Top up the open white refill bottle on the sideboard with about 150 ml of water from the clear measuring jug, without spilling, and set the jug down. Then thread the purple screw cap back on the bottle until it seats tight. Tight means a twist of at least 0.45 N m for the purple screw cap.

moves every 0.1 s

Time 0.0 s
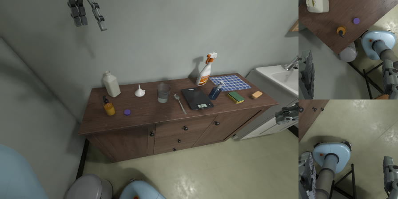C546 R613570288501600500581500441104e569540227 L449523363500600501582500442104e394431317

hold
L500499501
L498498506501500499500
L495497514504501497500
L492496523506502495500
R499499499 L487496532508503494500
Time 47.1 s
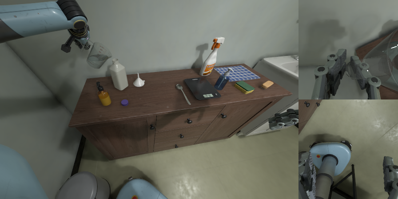C546 R612576287498600497581500441104e568540226 L413552402460566564578560486009e385512304

hold
hold
hold
hold
hold
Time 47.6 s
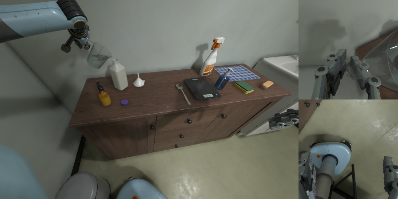C546 R612576287498600497581500441104e568540226 L413552402460566564578560486009e385512304

hold
hold
hold
hold
hold
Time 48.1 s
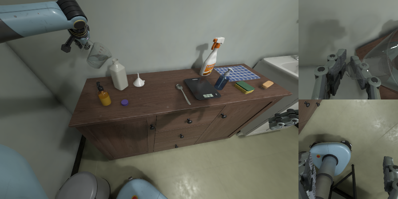C546 R612576287498600497581500441104e568540226 L413552402460566564578560486009e385512304

hold
hold
hold
hold
hold
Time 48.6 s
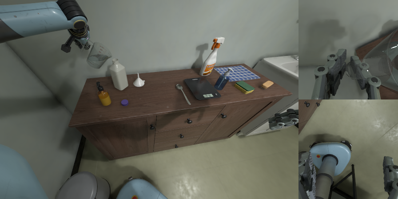C546 R612576287498600497581500441104e568540226 L413552402460566564578560486009e385512304

hold
hold
hold
hold
hold
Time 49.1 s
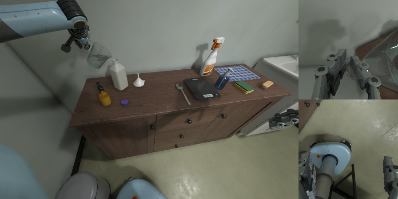C546 R612576287498600497581500441104e568540226 L413552402460566564578560486009e385512304

hold
hold
hold
hold
hold
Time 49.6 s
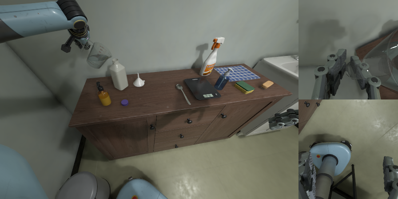C546 R612576287498600497581500441104e568540226 L413552402460566564578560486009e385512304

hold
hold
hold
L504498499500501502500
L507496499498501504500
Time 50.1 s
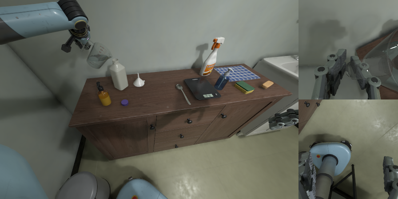C546 R612576287498600497581500441104e568540226 L413552402459566564577562485009e385513304

L508495499498501505500
L507494500500500505500
L506494499501500505500
L505493499500500505500
L504492499500500505500
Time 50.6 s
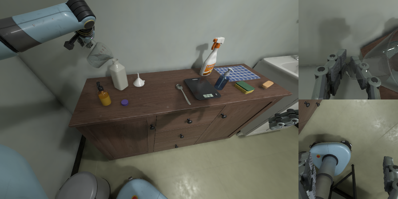C546 R612576287498600497581500441104e568540226 L416549402453562563570569484009e393521304

L503493499500500504500
L503494499500500503500
L502496499500500502500
hold
L501497500
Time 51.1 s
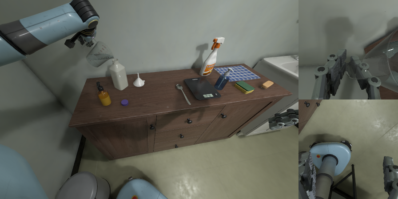C546 R612576287498600497581500441104e568540226 L417548402450560563567573484009e396524304

L501497499500500501500
L501497499
L501497499500500501500
L502497499500500501500
hold
